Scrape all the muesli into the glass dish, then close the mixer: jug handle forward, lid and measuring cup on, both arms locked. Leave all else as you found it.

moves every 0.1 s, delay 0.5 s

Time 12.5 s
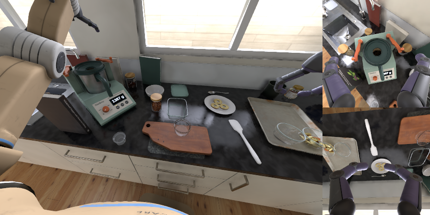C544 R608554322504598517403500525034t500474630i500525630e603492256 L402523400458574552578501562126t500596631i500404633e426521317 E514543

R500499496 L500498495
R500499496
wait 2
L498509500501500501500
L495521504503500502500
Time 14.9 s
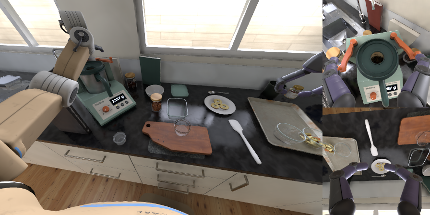C544 R608554321504598517403500525034t500474630i500525630e604492255 L395549408452564559578500563126t500596631i500404633e420547318 E514543

L491521509
L491522509
L494520506
L496515502
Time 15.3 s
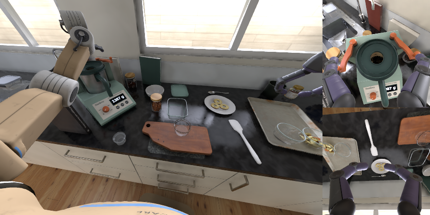C544 R608554321504598517403500525034t500474630i500525630e603492255 L395549408452564560578500563126t500596631i500404633e420547318 E514543

R500499497 L498513500
L500512498
L501511497
L500510498
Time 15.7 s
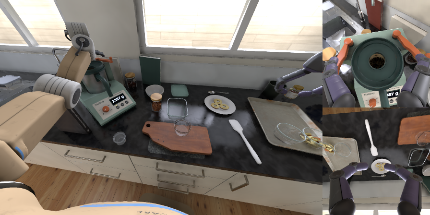C544 R608554321504598517403500525034t500474630i500525630e603492255 L391559412452565559578500563126t500596631i500404633e421549318 E514543

L500505498
hold
hold
Lt500494505i500506504
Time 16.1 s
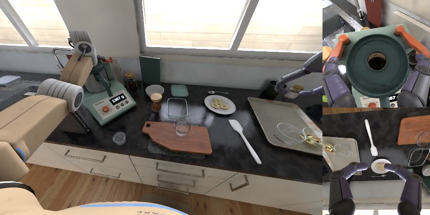C544 R608554321504598517403500525034t500474630i500525630e603492255 L390565413452565559578500563126t500596631i500404633e422553318 E514543

Lt500488509i500512508
Lt500488509
Lt500488508i500510506
Lt500495503i500513508
Lt500498501i500506503
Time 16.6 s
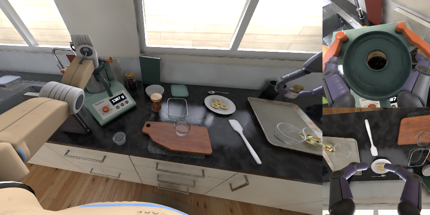C544 R608554321504598517403500525034t500474630i500525630e603492255 L390567413452564559578500563126t500596631i500404633e422555317 E514543

Lt500490504i500519507
L500499498501500500500t500481507i500531509
L500499498501501500500t500477508i500534509
L500500498500504500500t500477508i500535509
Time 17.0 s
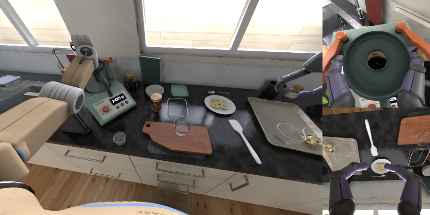C544 R608554321504598517403500525034t500474630i500525630e603492255 L390567413452564560578500563126t500585640i500414640e422555317 E514543

L500499498500508500500
L499499497500513500500t500479508i500535510
L498499497501516500500
L498499497501517500500
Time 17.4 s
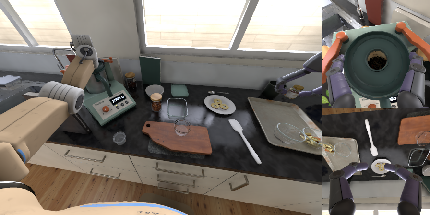C544 R608554321504598517403500525034t500474630i500525630e603492255 L390567413452564559578500563126t500584640i500417641e421555317 E514543

L498499498500518500500
L498499499500519499500
L498499498501519499500
L498499498501518500500
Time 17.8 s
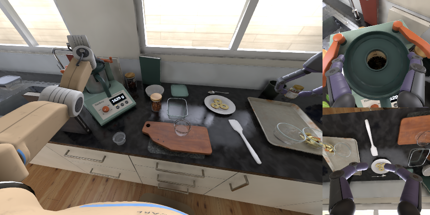C544 R608554321504598517403500525034t500474630i500525630e603492255 L391567413458564564584501555126t500583641i500418641e419559316 E514543

L498499498500517500500
L499499499500517499500
L499499499500518499500
L500499499500516500500
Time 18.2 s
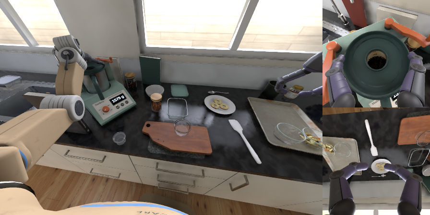C544 R608554321504598517403500525034t500474630i500525630e603492255 L390567413475564572595500533126t500583641i500418641e419564315 E514543

L500499498500514500500
L500499498500511499500
L499498498500508499500
L500494499
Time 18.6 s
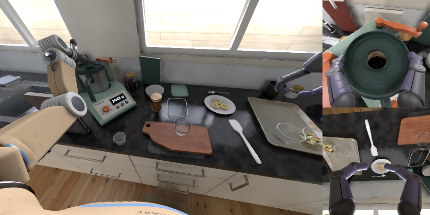C544 R608554321504598517403500525034t500474630i500525630e603492255 L390567413494564576600500508126t500583641i500418641e420563315 E514543

L500489499
L500482498
L501478497
L501471497
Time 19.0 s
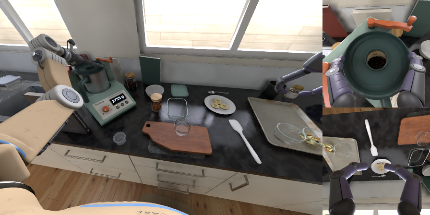C544 R608554321504598517403500525034t500474630i500525630e603492255 L390567414508564576599501489126t500583641i500418641e418558316 E514543

L501468497
L501471497
L501479497
L501488498
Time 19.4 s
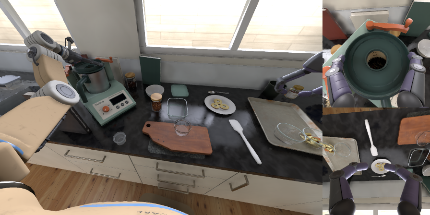C544 R608554321504598517403500525034t500474630i500525630e604492255 L390564414512564576599500484126t500583641i500418641e416554316 E514543

L501494498
hold
hold
hold
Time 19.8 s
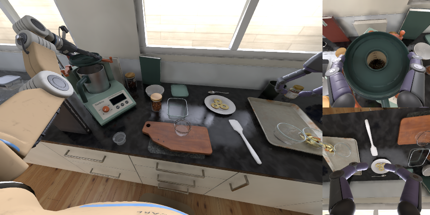C544 R608554321504598517403500525034t500474630i500525630e604492255 L390553413512564576599500484126t500583641i500418641e415546317 E514543

L502498497
L503498497
hold
hold
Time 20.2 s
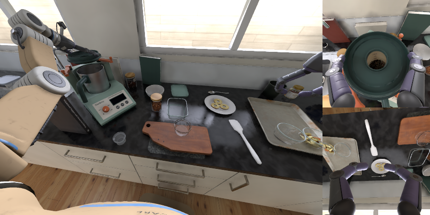C544 R608554321504598517403500525034t500474630i500525630e604492255 L390550414512564576599500484126t500583641i500418641e414544317 E514543

hold
L513500492502498500500
L526503485503496500500
L539507480504494499500
L546508477504492499500
L550509474505491498500
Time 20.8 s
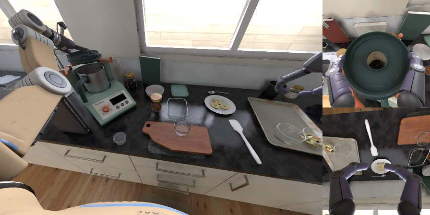C544 R608554321504598517403500525034t500474630i500525630e604492255 L391550413512564576599500484126t500583641i500418641e414544317 E514543

L550509473505492498500
L551511473504493498500
L549512474504494499500
L548515472503496499500
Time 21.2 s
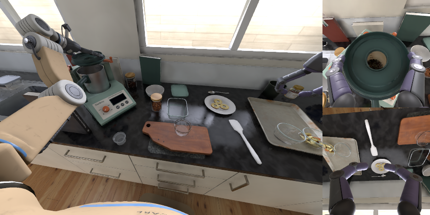C544 R608554321504598517403500525034t500474630i500525630e604492255 L399552409509561579599500489126t500583641i500418641e424557317 E514543

L546518471502499499500e492526479
L544521470501502499500e495523480
L541523469500504500500e497522480
L538526468499507500500e501522479
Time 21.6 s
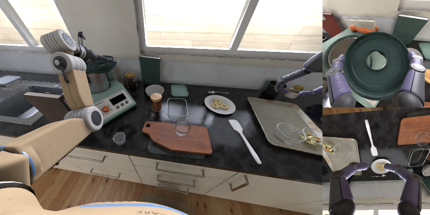C544 R608554321504598517403500525034t500474630i500525630e603492255 L419556399500555583600498502126t500583641i500418641e432577310 E514543

L536527467498510500500
L534529467497511501500
L533530467496512502500
L532530468496512501500
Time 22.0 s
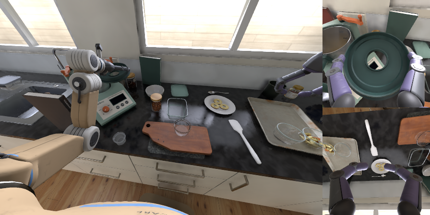C544 R608554321504598517403500525034t500474630i500525630e603492255 L438564387497552585600497505126t500583641i500418641e427589301 E514543

L533530468496512501500
L533530467497512502500
L532530467497512502500
L531530468497512501500
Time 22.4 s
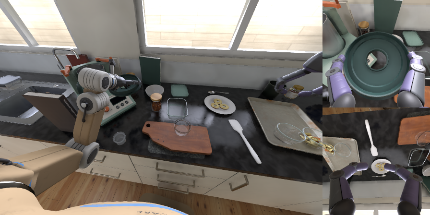C544 R608554321504598517403500525034t500474630i500525630e603492255 L454576374507554584600498493126t500583641i500418641e427599291 E514543

L531530469497512501500
L531530469497512501500
L529530471497511501500
L522531478497508501500
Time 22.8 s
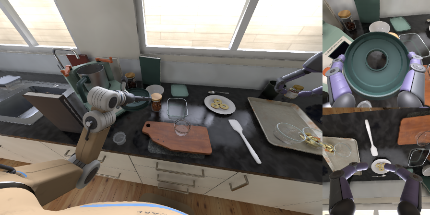C544 R608554321504598517403500525034t500474630i500525630e603492255 L468590361519558579597500476126t500583641i500418641e430606279 E514543

L513531486498505500500
L506531492
L502530495
L500523497e485497498
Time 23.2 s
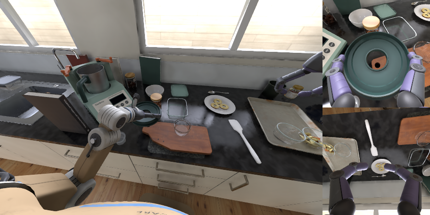C544 R608554321504598517403500525034t500474630i500525630e603492256 L481603348531562572592501460126t500583641i500418641e429611267 E514543

L500516498e492498498
L500511498e496499499
L500508498t500484506i500525508e499501498
L500504498t500495503i500508504
